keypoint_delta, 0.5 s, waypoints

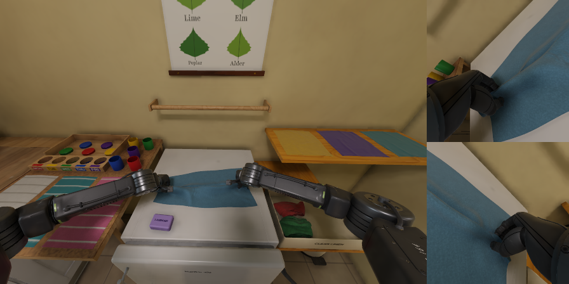R 119 541 431, 0 100 1, 0 -1 100, 5, tips 13 33 103, 17 50 104, 3 50 104, -11 48 102, -24 49 92. L -212 542 404, 0 100 1, 0 1 -100, 0, tips 14 -38 100, 18 -50 103, 3 -51 104, -11 -50 102, -23 -52 91. Base. Head 0 34. Camera 663, 0 57 82, 100 0 0

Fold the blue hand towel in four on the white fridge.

R500501500500499505500500495t502524488i500487495m500494497r500499500l500499500 L500500500500501505500501496t502482491i499514496m500508498r500504500l500504500 B500500500
